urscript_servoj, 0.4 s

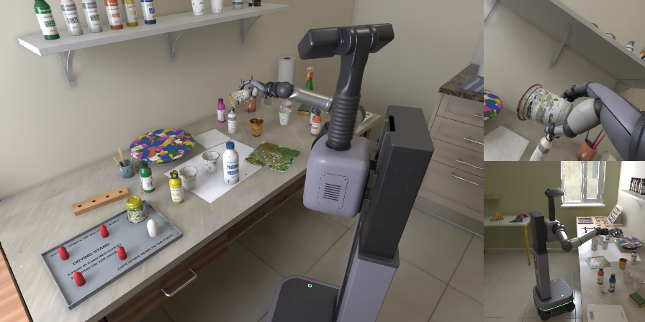R joints 110 108 84 115 -137 -33 66, 490 -462 268, 73 0 -68, 60 -46 65, 49, tips 13 8 105, 20 70 105, 5 69 105, -8 36 48. Torso joints 658. Base. Camera 45 782 784, 29 -78 -55, -94 -34 -2
servoj([1.9214, 1.8843, 1.4681, 2.0075, -2.3890, -0.5832, 1.1438])
rq_move(100)
set_thumb([0.013, 0.008, 0.105])
set_index([0.020, 0.070, 0.105])
set_middle([0.005, 0.069, 0.105])
set_ring([-0.008, 0.036, 0.048])
set_torso([0.658])
set_base([0.000, 0.000, 0.0000])

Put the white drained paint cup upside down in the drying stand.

servoj([1.9373, 1.6185, 1.3746, 2.0187, -2.6188, -0.6076, 1.2172])
rq_move(147)
set_thumb([0.013, 0.015, 0.105])
set_index([0.019, 0.066, 0.105])
set_middle([0.005, 0.065, 0.105])
set_base([0.000, 0.000, 0.0001])
